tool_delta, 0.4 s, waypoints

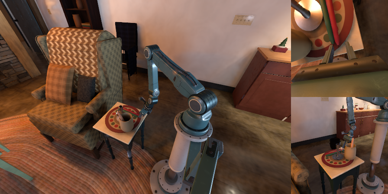R -36 718 648, -40 89 22, 49 0 87, 37. Camera 1377, 0 63 77, 100 0 0

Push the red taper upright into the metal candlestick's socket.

R496507509
